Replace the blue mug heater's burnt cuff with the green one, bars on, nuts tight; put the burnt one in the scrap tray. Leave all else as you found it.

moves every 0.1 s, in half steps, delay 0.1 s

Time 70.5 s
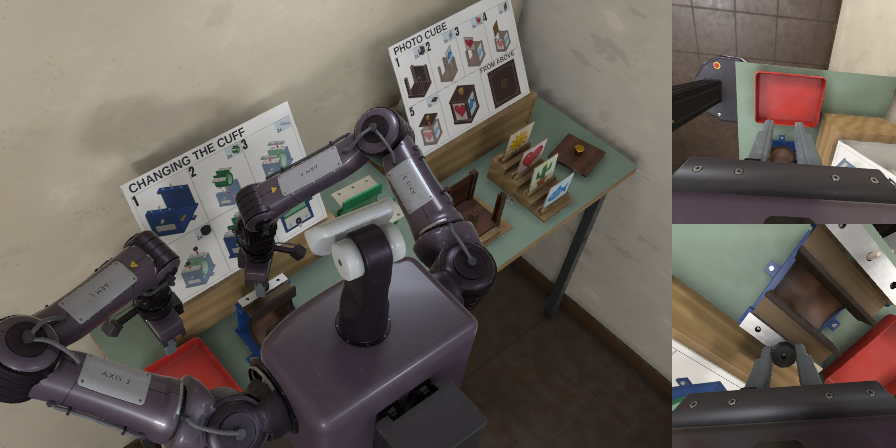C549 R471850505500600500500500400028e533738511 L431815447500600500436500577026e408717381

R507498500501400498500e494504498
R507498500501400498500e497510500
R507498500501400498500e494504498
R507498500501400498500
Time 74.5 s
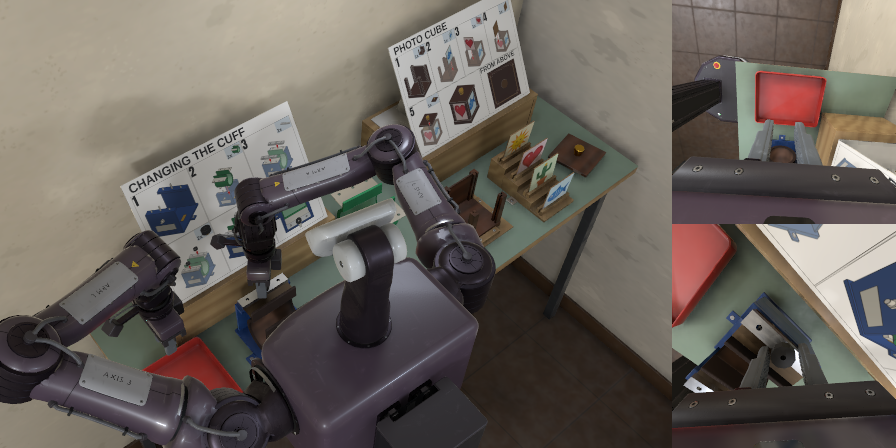C549 R471850505500600500509500600036e539753515 L431815447500600500436500577026e408717381

R503500500500522500500
hold
R502498501502492501500
R502498501502456501500
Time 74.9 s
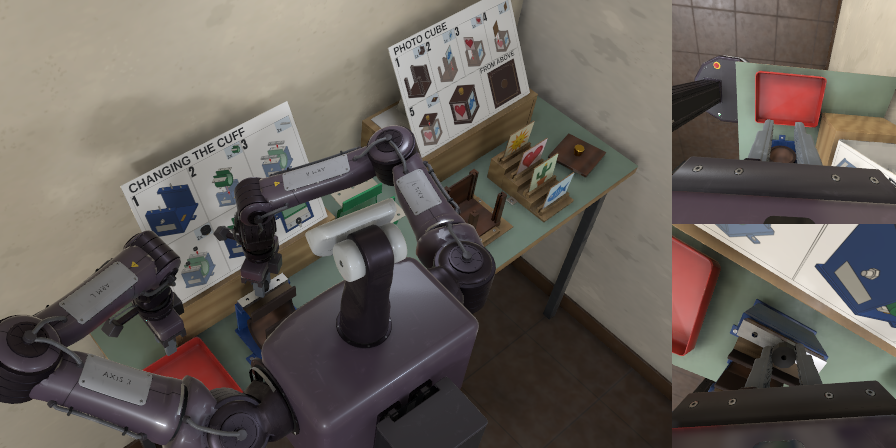C549 R471850505501600500527500596028e539754515 L431815446500600500436500577026e408717381

R502498501500418500492e491478498
R502498501500402500500
R502498501500398500500
R502498501500398500500e489470494
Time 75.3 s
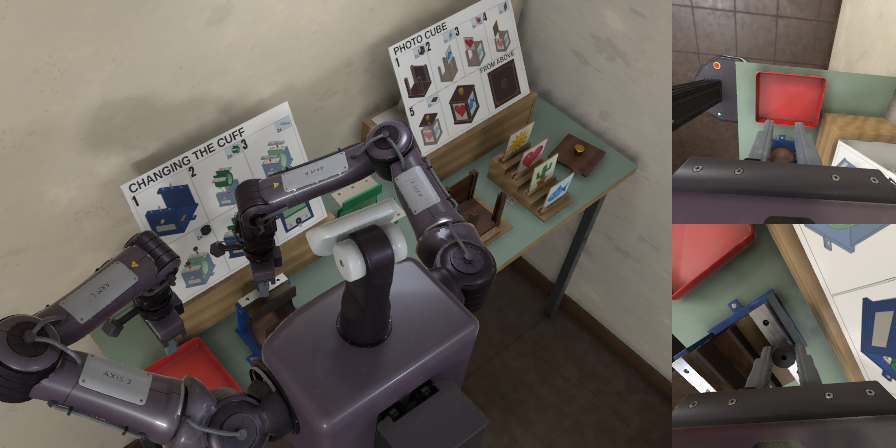C549 R471850505500600500468500595028e538750514 L431815446500600500436500577026e408717381

R502496501500398500500
R502496501500398500500
R503496500500398500500
R503496500500396500500e486468489
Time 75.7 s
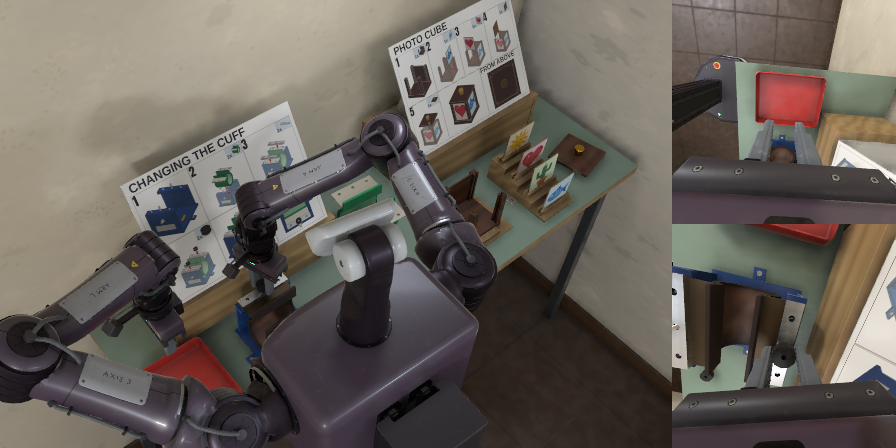C549 R471850505500600500411500545028e536744513 L431815446500600500436500577026e408717381

R503496500500398500500
R503496500500400500500e489482492
R503496500500398500500e494490495
R503496500500398500500e494504498
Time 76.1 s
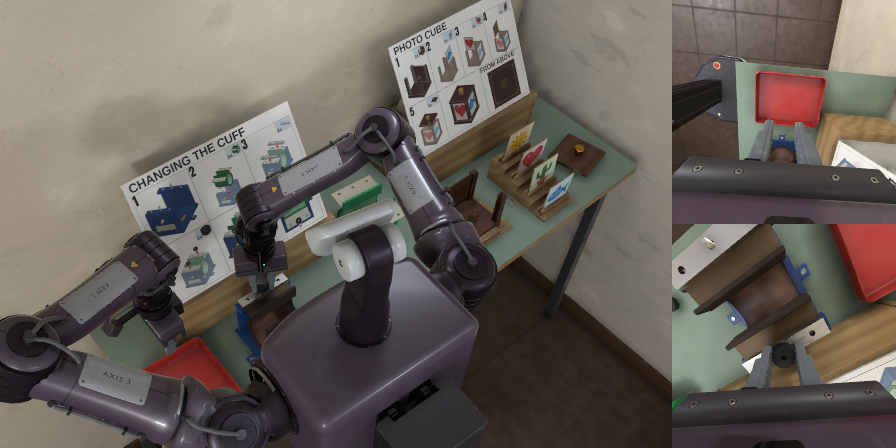C549 R471850505500600500402500478028e533738511 L431815446500600500436500577026e408717381

R503494500501400498500e496504499
R503494500500400500500e492502497
R503494500500400500500e498498499
R504494501501400498500e497496498
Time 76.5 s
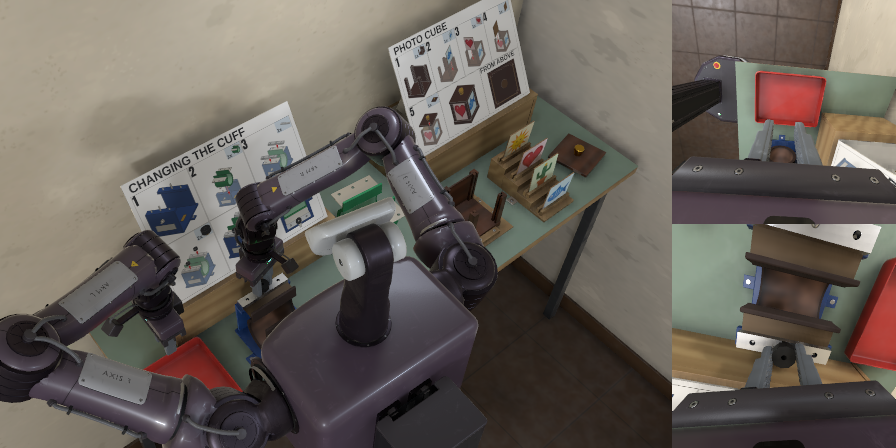C549 R471850505500600500446500416028e533738511 L431815447500600500436500577026e408717381

R504494501501400498500e494504498
R504494501500398500500
R504494501500400500500e492500497
R504494501501400498500e497506500
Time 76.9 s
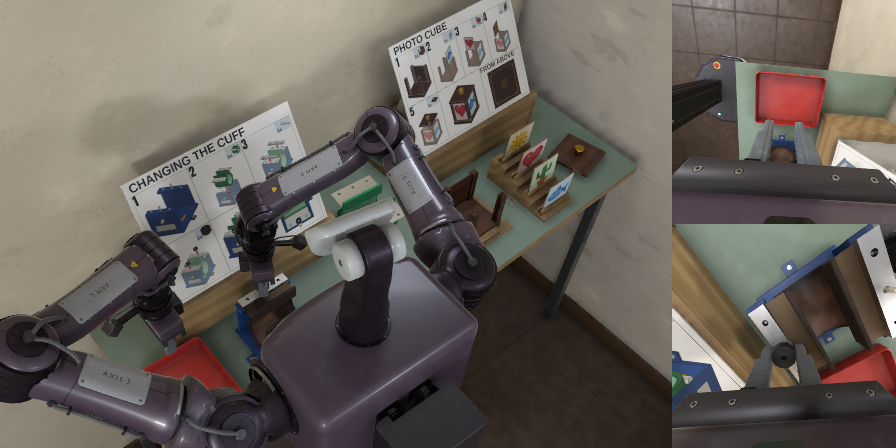C549 R471850505500600500530500405028e533738511 L431815446500600500436500577026e408717381

R503494502501398498500e492502497
R503492502501398498500e492500497
R504494501500406500500e495494496
R504500501500444500500
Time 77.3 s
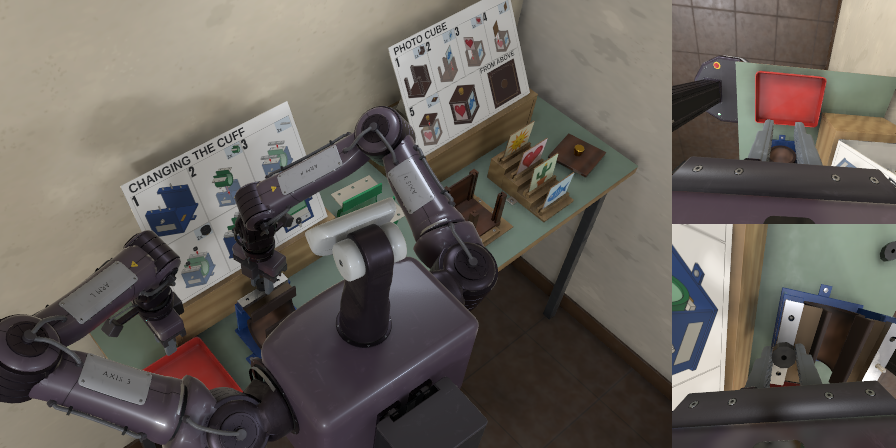C549 R471849505500600500588500452028e533738511 L431815446500600500436500577026e408717381

R504500501500482500500
hold
R503500500501500498500
hold
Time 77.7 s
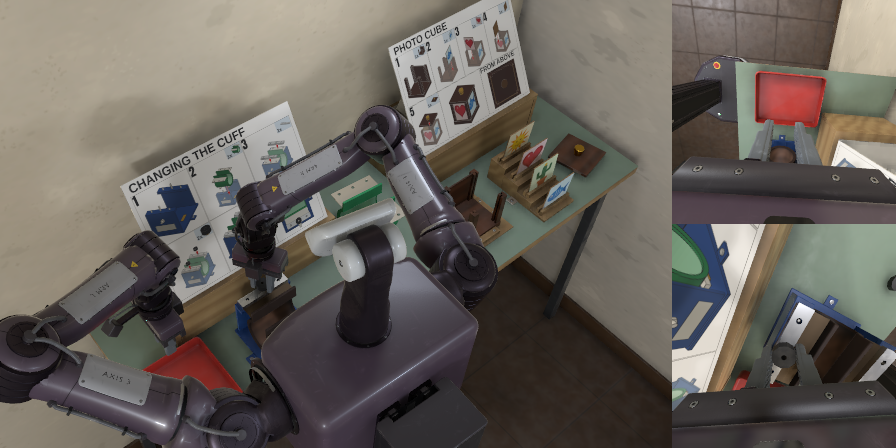C549 R471849505500600500595500468028e533737510 L431815446500600500436500577026e408717381

hold
R503488500
R504476501
R509466502
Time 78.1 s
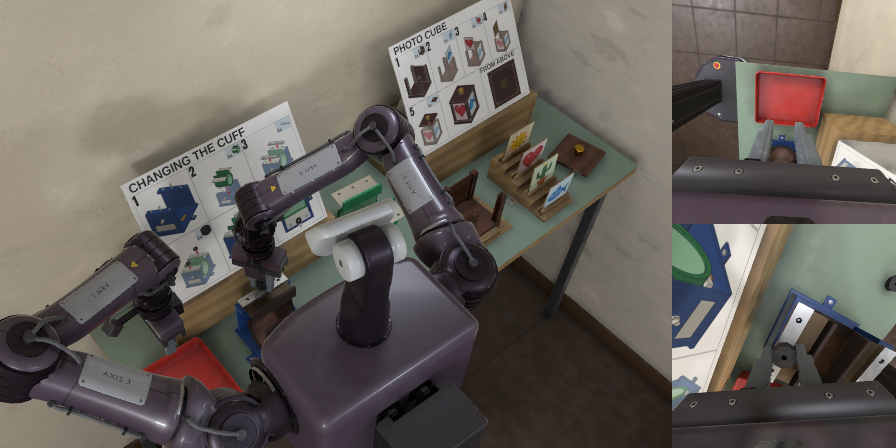C549 R471848505501600500595499468028e532736510 L431815446500600500436500577026e408717381

R516462499499502502500
R536472499499506502500
R559488502500508500500
R582496504500512500500
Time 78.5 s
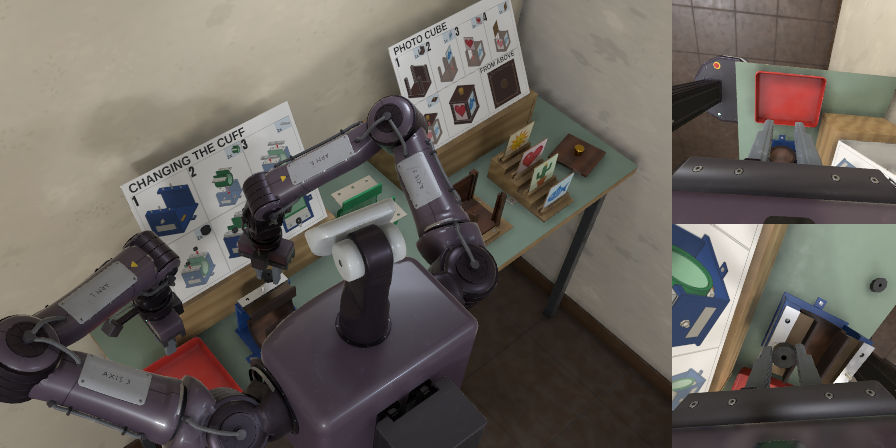C549 R476841506500600500594500465028e538732511 L431815446500600500436500577026e408717381

R601498506500514500500
R608498507500516500500e600516521
R608500507498516499500e614534519
R610500508498516499500e614536506
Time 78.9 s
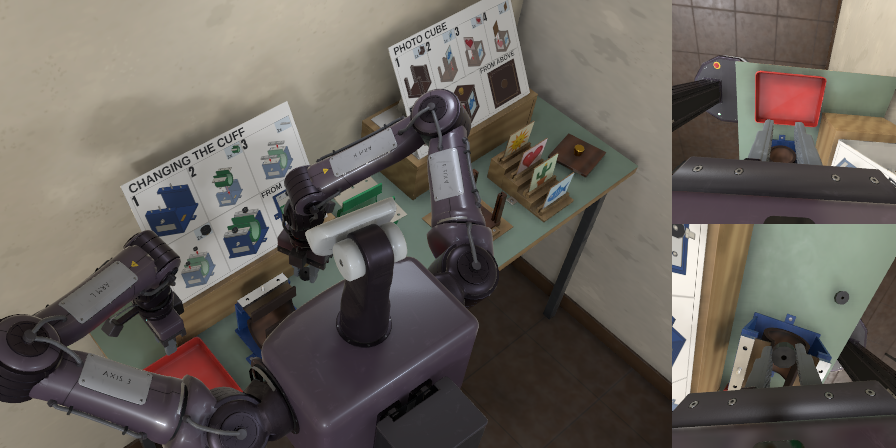C549 R498841507500600500589500454028e558732516 L431815447500600500436500577026e408717381

R608500507501516498500e612534495
R608498507501516498500e616536483
R606500505500516500500
R599512505500516500500
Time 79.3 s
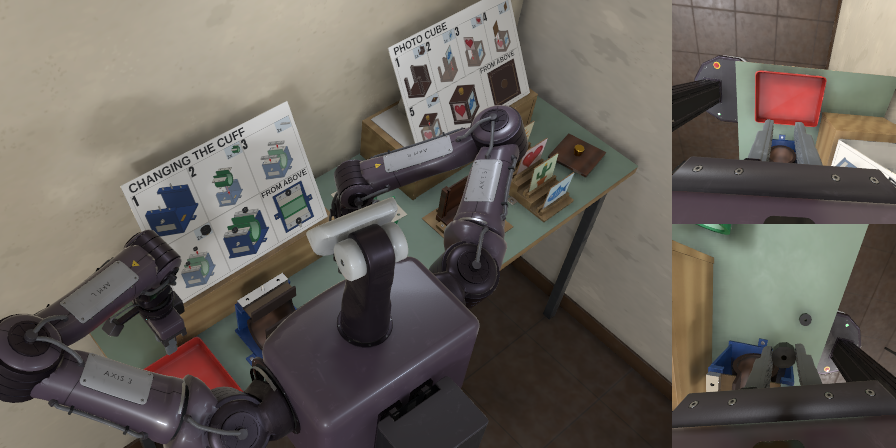C549 R522841509500600500583500444028e585740514 L431815447500600500436500577026e408717381

R585526504500516500500e581538463
R562552502500516497500e550544477
R536578502501518498500e514542495
R516596502501518498500e491540508
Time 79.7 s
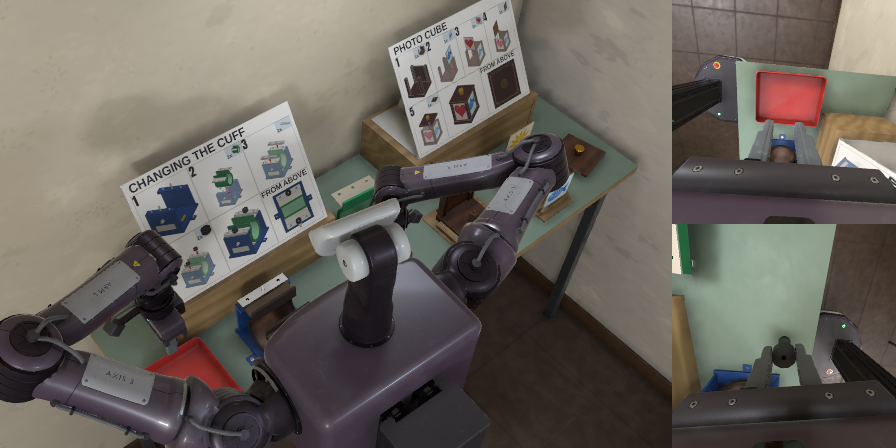C549 R539850510500600500575500434028e604748507 L432815447500600500436500577026e408717382

R504600498500516500500e472538517
R500596497502514501500
R500584497502512501500
R500562497500510503500
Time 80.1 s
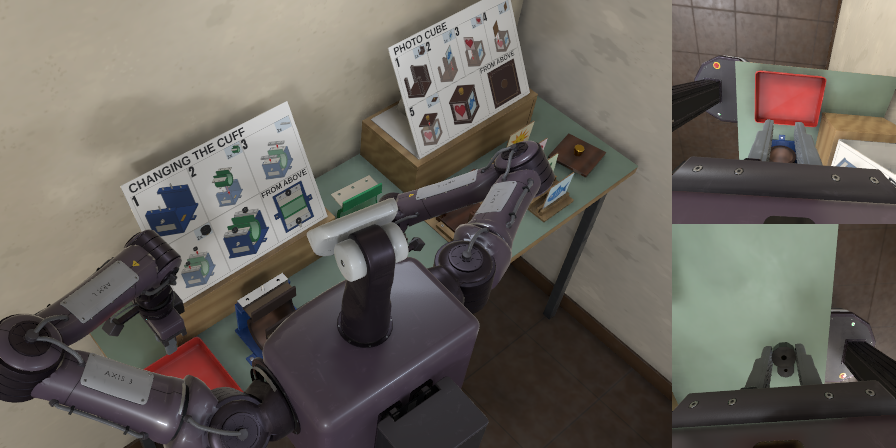C549 R540872511501600500566499425028e600757510 L431815447500600500436500577026e408717382

R500542497
R500530497
R500522497500500500510
R498510499500500500508
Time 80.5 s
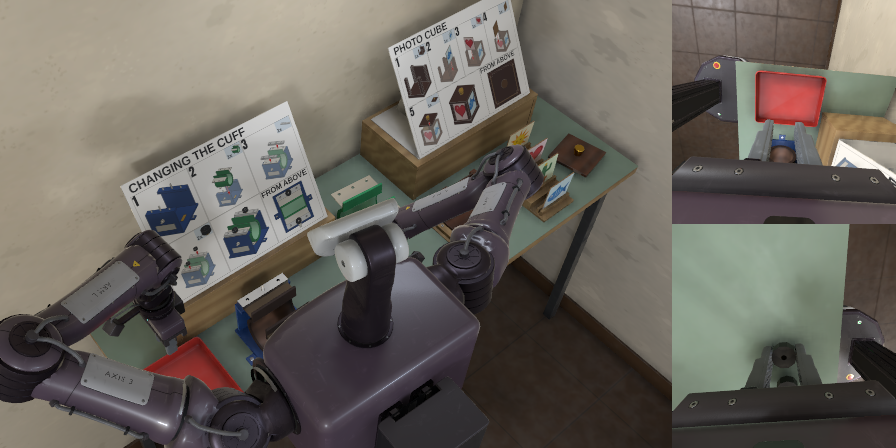C549 R540882510500600500564500423028e595761511 L432815447500600500436500577026e408717381

hold
hold
hold
hold
hold
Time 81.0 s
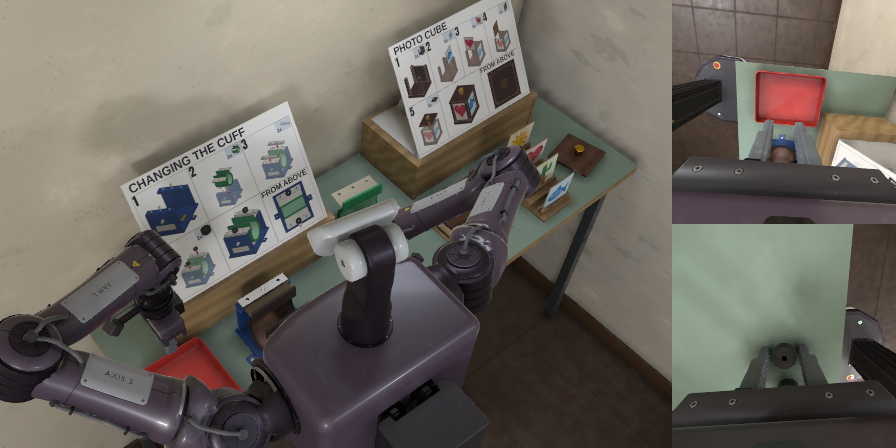C549 R540883510500600500564500423036e594762512 L431815447500600500436500577026e408717381

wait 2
R500498497
hold
R500498497
R500498497
hold
R500496497
R500488497
R501474498500504500500
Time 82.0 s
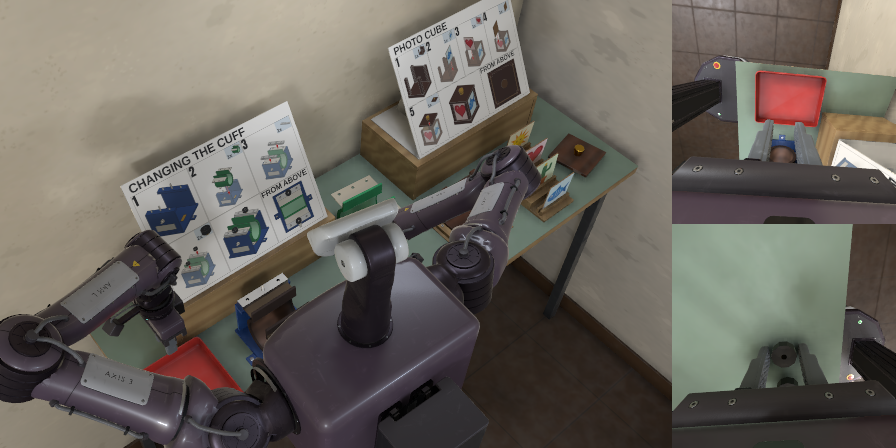C549 R539883510500600500564500423036e594762512 L431815447500600500436500577026e408717381

R501452498500514500500
R500432497500528500500
R498414499501556498500
R495404496501584498500
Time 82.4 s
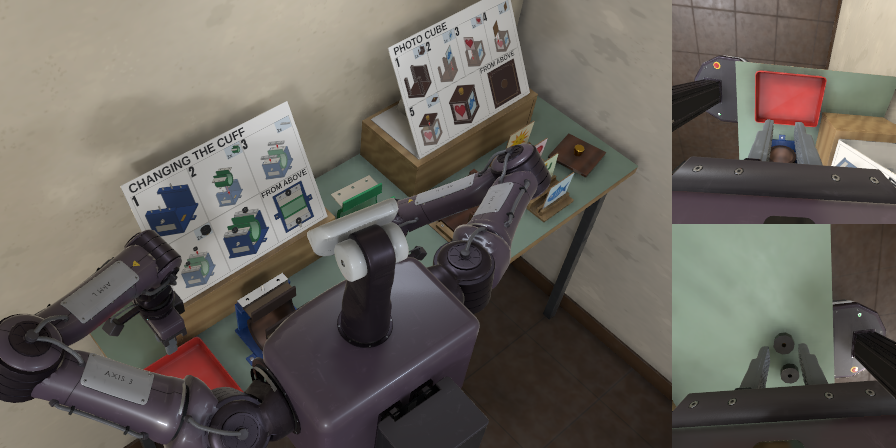C549 R539875510500600500558500418036e599759510 L431815447500600500436500577026e408717381

R484408495500598500500
R471420495500602500500
R454438495500602500500
R438452493500600500500e443488532
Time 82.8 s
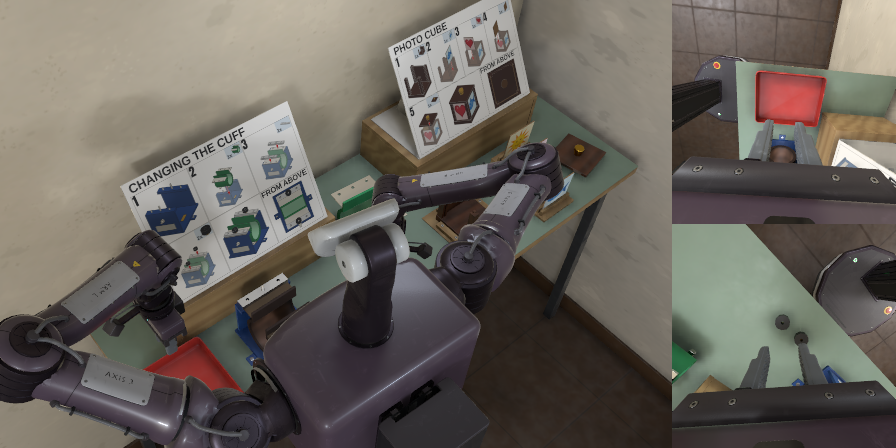C549 R536853510500600500488500401036e604755507 L432815447500600500436500577026e408717381

R420468492500600500500e419488541
R408484493500600500500e403494542
R400494489500600500500e391490535 Le500500503
R398496488500598500500e385484526
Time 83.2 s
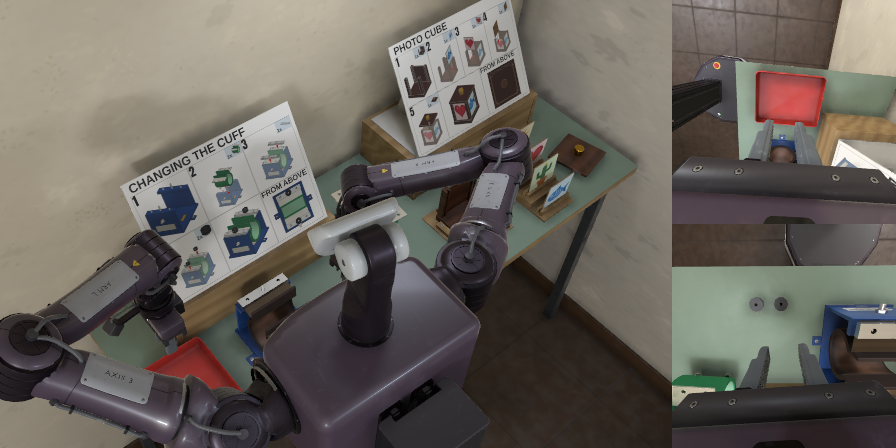C549 R519846509500600500422500437036e588753515 L431815447500600500436500577026e408717382

R397498490500598500500e385488516
R397498490500598500500e390498507
R397498490502598501500e391486498
R399498491502596501500e393480489
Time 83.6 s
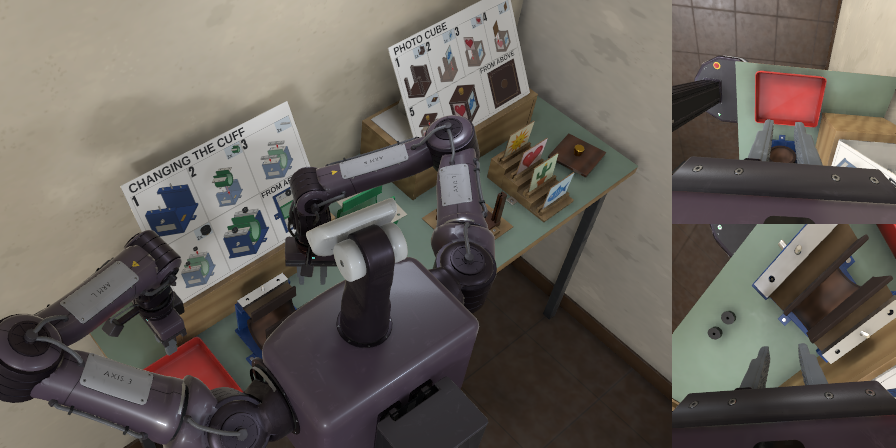C549 R496846507501600500400501508036e563750519 L431815447500600500436500577026e408717381

R410498492502586501500e409498484
R426500492502572501500e428502483
R449498494500552500500e442496484
R470496497499532502500e466496489
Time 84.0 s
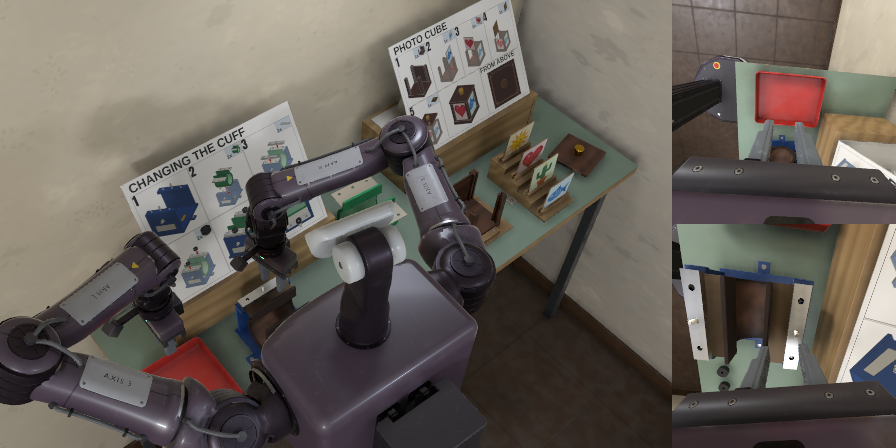C549 R475846505501600500426500567036e543748516 L431815447500600500436500577026e408717381

R488500499500514503500
hold
hold
hold
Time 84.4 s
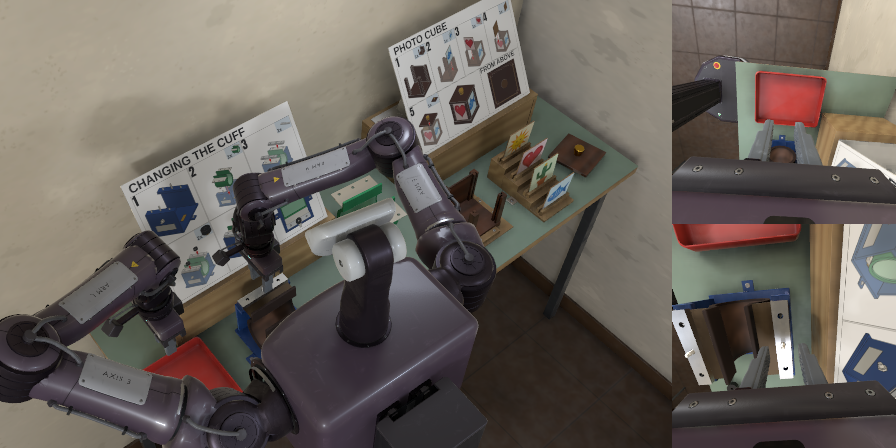C549 R471846505500600500436500577036e538748514 L431815447500600500436500577026e408717381

hold
hold
R504500498
R506500499
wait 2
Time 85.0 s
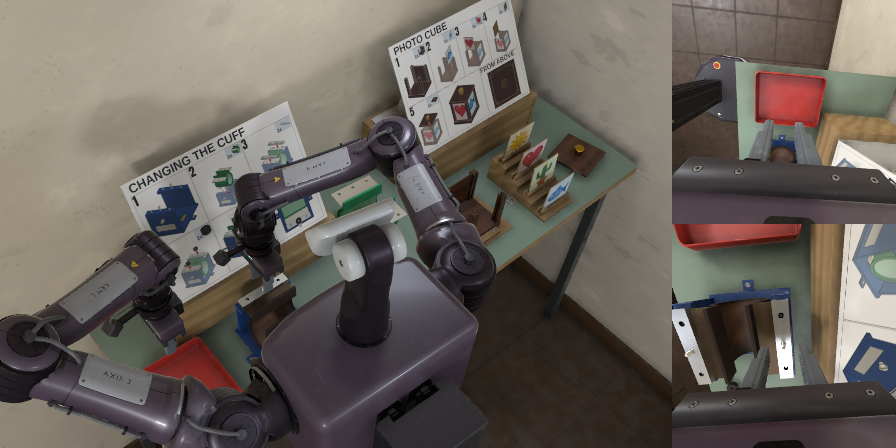C549 R471846505500600500436500577036e539748514 L431815447500600500436500577026e408717381

hold
R501506498
R501514498
R503526500
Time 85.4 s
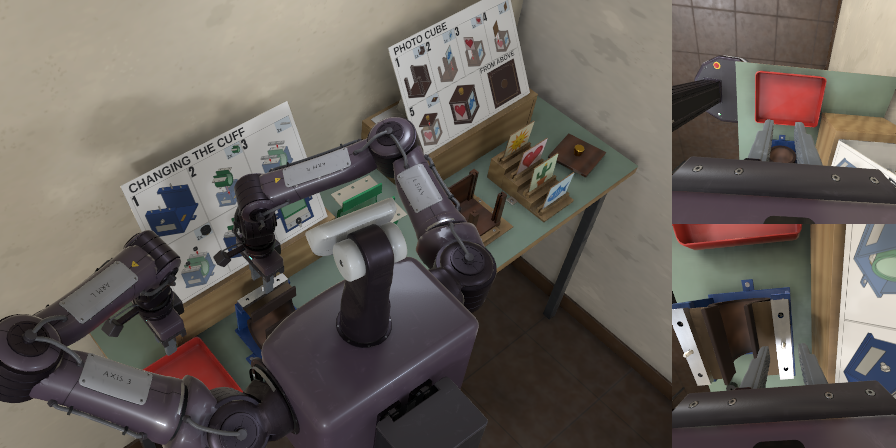C549 R471846505500600500436500577036e539748514 L431815447500600500436500577026e408717381

R503532500
R503528500
R503516500
R503506500
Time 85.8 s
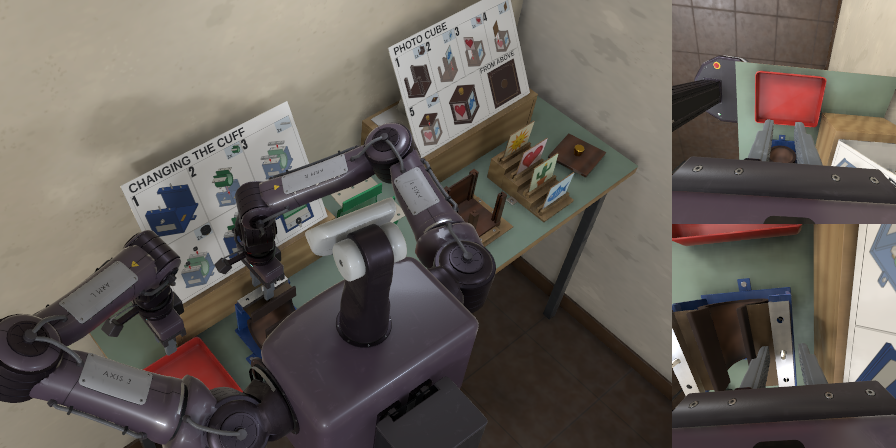C549 R471853505500600500436500577036e537752514 L431815447500600500436500577026e408717381

hold
R502500497
hold
hold
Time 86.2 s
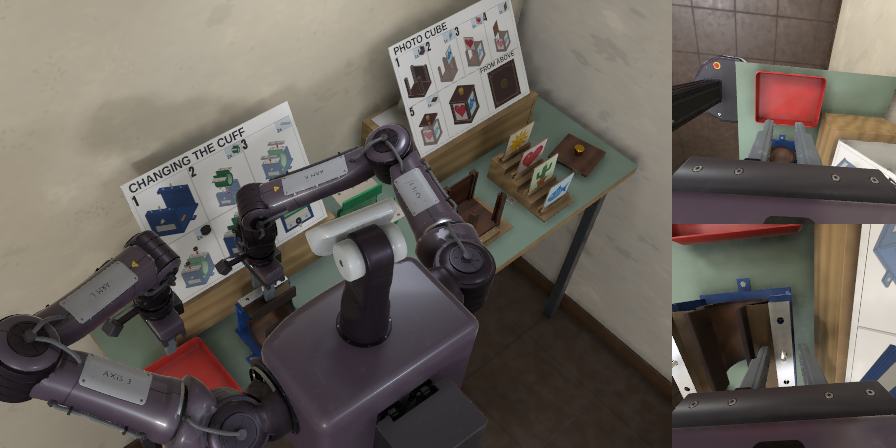C549 R471854505500600500436500577036e537752514 L431815446500600500436500577026e408717381

R503498500
R503498500500500500477
hold
hold
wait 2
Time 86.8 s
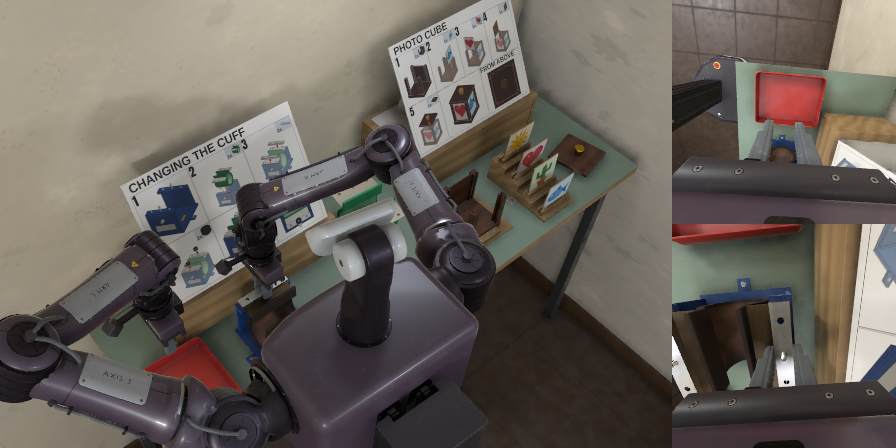C549 R471854505500600500436500577022e537752514 L431815447500600500436500577026e408717381

hold
R501488498
R501476498
R503462500
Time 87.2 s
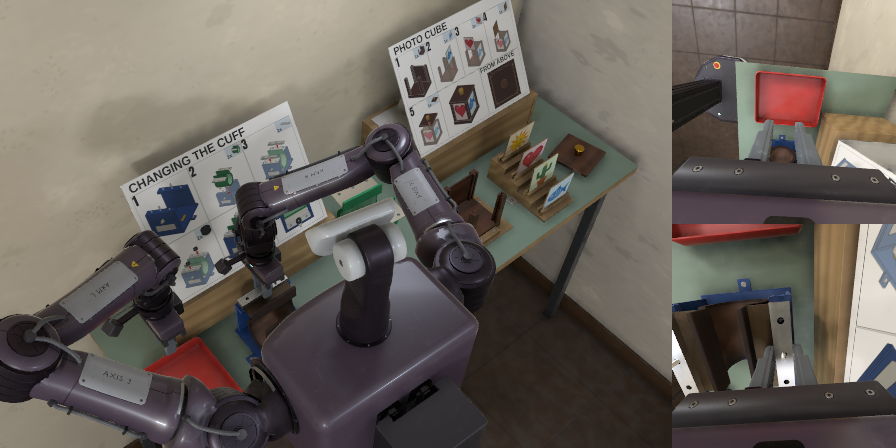C549 R471852505500600500436500577021e537752514 L431815447500600500436500577026e408717381

R507452500
R516460505
R529476512
R551488521e544486511
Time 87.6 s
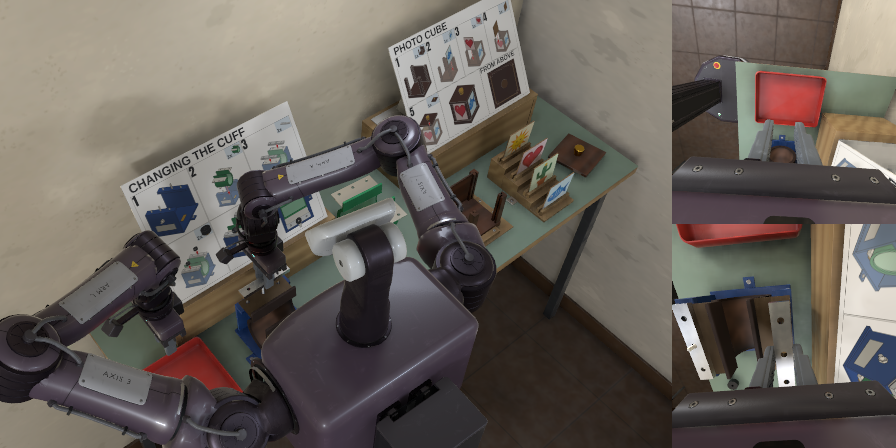C549 R473844506500600500436500577021e540748515 L431815446500600500436500577026e408717381

R570496530e560488513
R584498538e578492514
R594498541
R599498542
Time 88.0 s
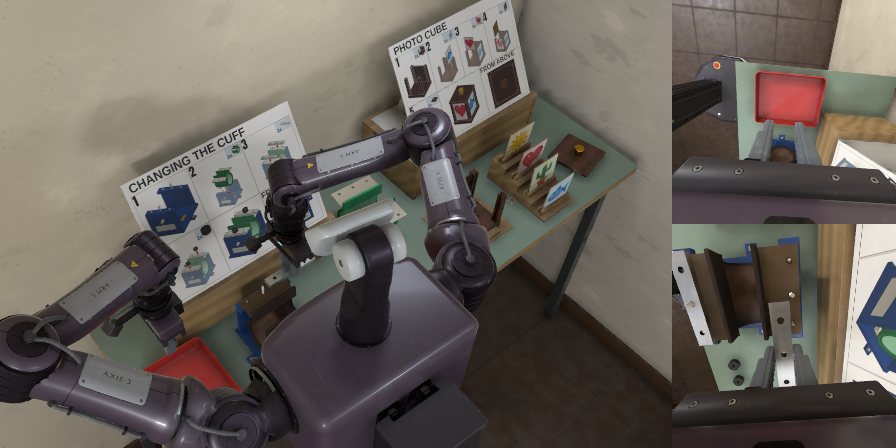C549 R489843514500600500436500577021e555745518 L431815447500600500436500577026e408717381

R594500541
R585512540
R573528533
R551554521e522518497
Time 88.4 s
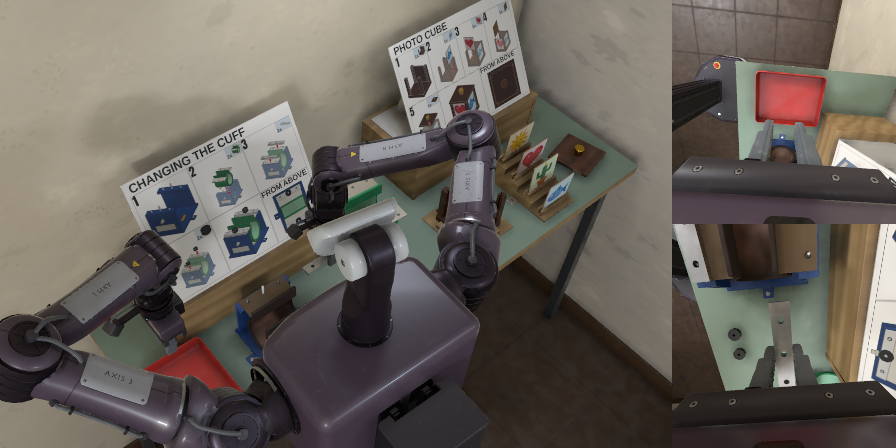C549 R507844522500600500436500577021e575746518 L432815447500600500436500577026e408717381

R532576511
R514590505
R504596501
R500590497
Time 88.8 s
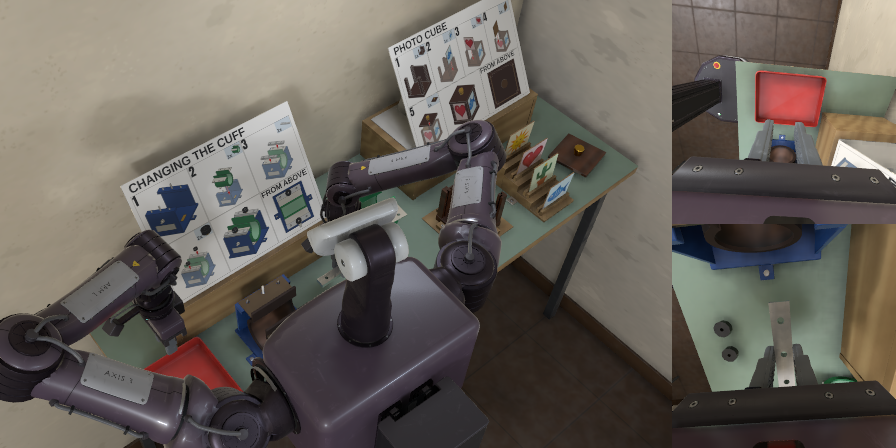C549 R515863526500600500436500577021e577752518 L431815447500600500436500577026e408717381

R500578497e466536502
R501558498
R501538498
R501528496
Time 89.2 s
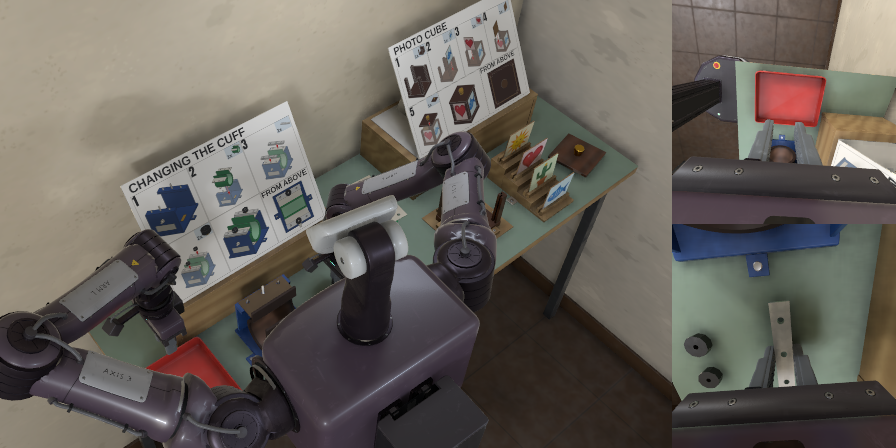C549 R515879526500600500436500577021e571760518 L431815447500600500436500577026e408716382

R500520497500500500512
R500510497e496516499
hold
hold
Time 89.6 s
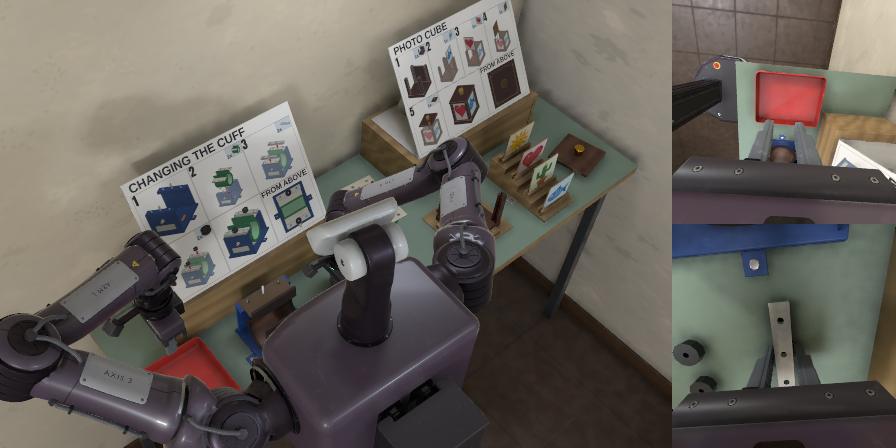C549 R515883525500600500436500577026e570763518 L431815447500600500436500577026e408717382

hold
hold
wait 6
R500486497
R500472497500500500503
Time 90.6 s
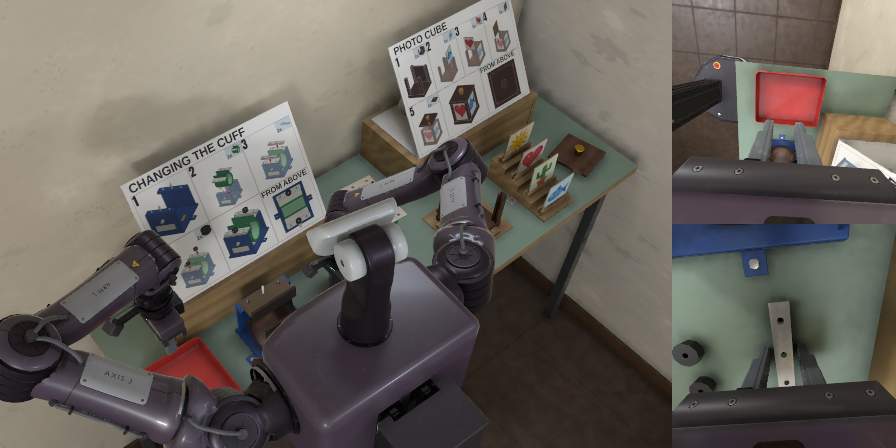C549 R515883525500600500436500577033e570764518 L431815447500600500436500577026e408717381

R501450498
R501430498
R500410497
R499400492e520454500
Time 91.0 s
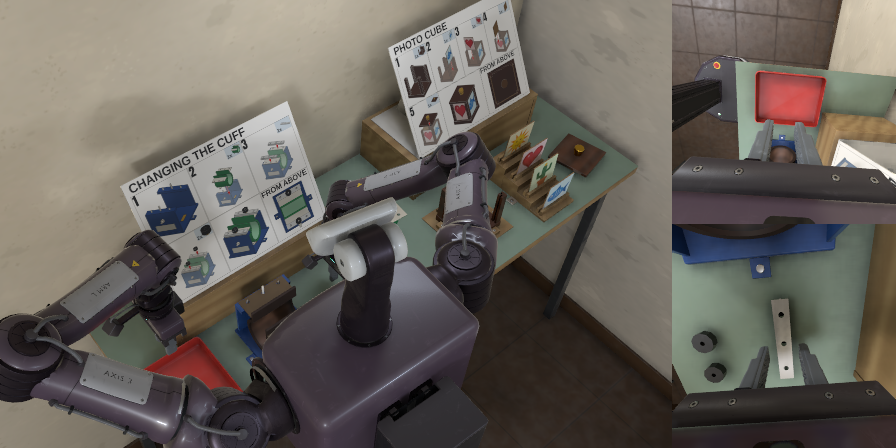C549 R515873525500600500436500577036e574759518 L431815447500600500436500577026e408717381

R491402478e514454498
R482412461e498466499
R473434437e483478502
R463456419e464488505
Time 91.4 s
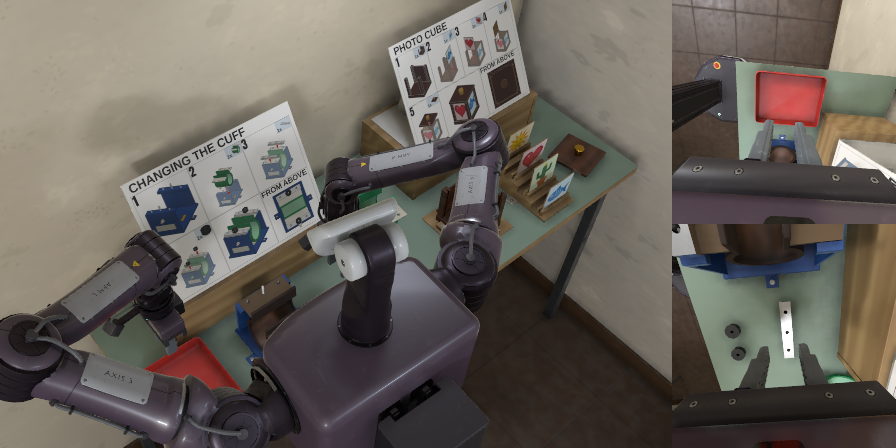C549 R513852521500600500436500577036e579750517 L432815447500600500436500577026e408717381

R457478407e447496507
R455492403e434500508
R455496403
R458500403
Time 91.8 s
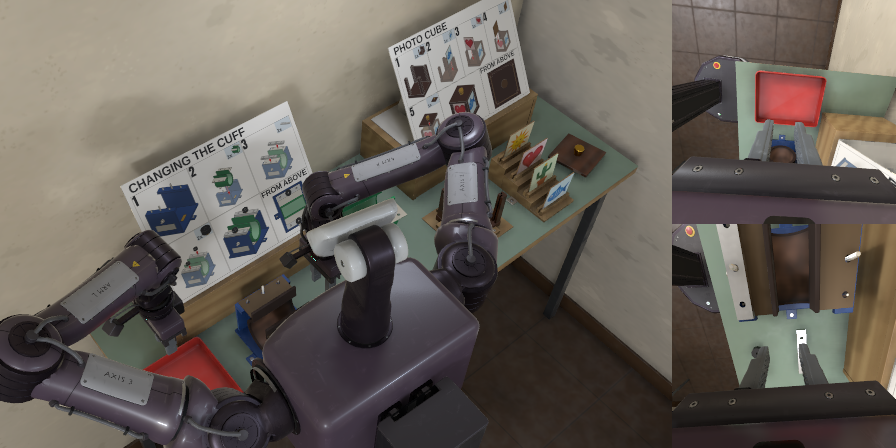C549 R503845502500600500436500577036e569748519 L431815447500600500436500577026e408717381

R462500411
R468500426
R477500447e446494492
R489500469e463486492
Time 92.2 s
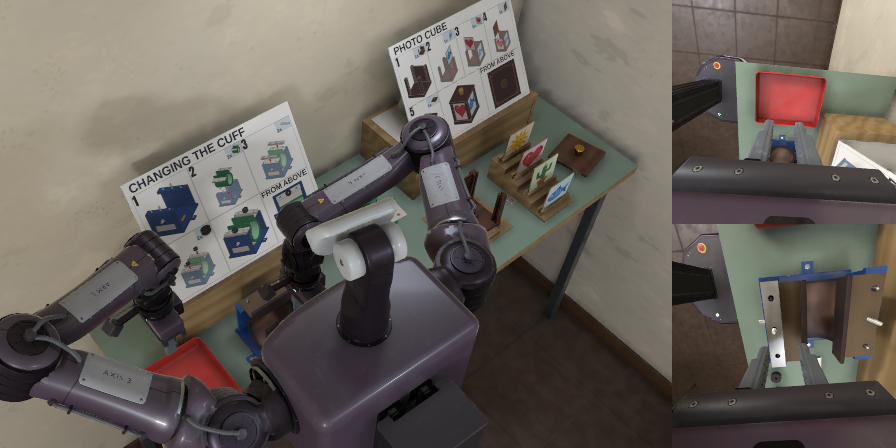C549 R494846483500600500436500577036e553750518 L431815447500600500436500577026e408717382

R496498485
hold
hold
hold
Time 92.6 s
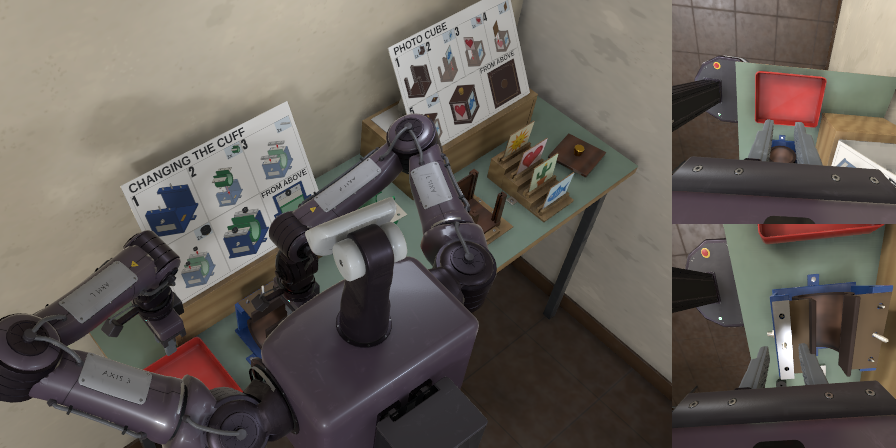C549 R493846478500600500436500577036e548748517 L431815446500600500436500577026e408716382

hold
hold
R503506500
R502514501
